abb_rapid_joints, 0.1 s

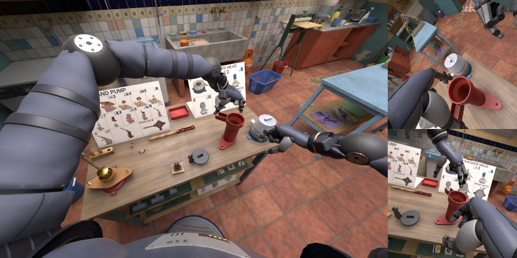R joints 51 93 -62 136 78 -31 41, 409 -234 242, 2 44 -90, 96 24 14, 17, tips 15 24 124, 15 70 125, 6 43 75, -10 40 66, -21 39 59. L joints 108 5 -117 72 128 -36 -25, 580 -117 251, 7 1 -100, -25 97 0, 96, tips 15 12 123, 24 -106 124, 6 -106 126, -10 -40 66, -22 -39 59. Torso joints 790. Base. Head 5 50. Camera 127 5 647, 64 5 -77, 8 -100 0
T_ROB_R: MoveAbsJ [51.2,93.1,-62.2,136.1,77.6,-30.6,40.5], vmax, fine, tool0;
T_ROB_R: g_MoveTo 17.0;
T_ROB_R: Set_thumb [15.1,24.5,124.2];
T_ROB_R: Set_index [15.4,69.6,125.1];
T_ROB_R: Set_middle [6.3,43.5,74.6];
T_ROB_R: Set_ring [-9.8,40.3,65.7];
T_ROB_R: Set_little [-21.0,38.6,59.4];
T_ROB_L: MoveAbsJ [107.7,4.7,-117.2,72.3,127.5,-36.2,-25.0], vmax, fine, tool0;
T_ROB_L: g_MoveTo 96.0;
T_ROB_L: Set_thumb [15.2,12.3,122.9];
T_ROB_L: Set_index [23.8,-105.5,124.4];
T_ROB_L: Set_middle [6.1,-105.9,125.8];
T_ROB_L: Set_ring [-9.8,-39.9,65.8];
T_ROB_L: Set_little [-21.7,-39.2,59.0];
Set_torso [789.5];
Set_base [0.0,0.0,0.0];
Set_head [4.6,49.9];

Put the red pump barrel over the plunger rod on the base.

T_ROB_R: MoveAbsJ [51.3,92.6,-62.0,136.1,77.0,-31.2,41.3], vmax, fine, tool0;
T_ROB_R: g_MoveTo 17.1;
T_ROB_R: Set_thumb [15.4,24.1,124.3];
T_ROB_R: Set_index [15.3,69.7,125.1];
T_ROB_R: Set_middle [6.2,43.5,74.7];
T_ROB_R: Set_ring [-10.0,40.0,65.3];
T_ROB_R: Set_little [-20.7,38.6,59.4];
T_ROB_L: MoveAbsJ [107.6,5.0,-117.1,72.4,127.5,-36.1,-25.2], vmax, fine, tool0;
T_ROB_L: Set_thumb [15.2,11.6,123.5];
T_ROB_L: Set_index [23.9,-106.0,123.7];
T_ROB_L: Set_middle [6.1,-106.1,125.7];
T_ROB_L: Set_ring [-9.8,-39.8,65.1];
T_ROB_L: Set_little [-21.5,-39.2,59.1];
Set_base [1.2,0.0,-2.0];
Set_head [4.7,49.9];
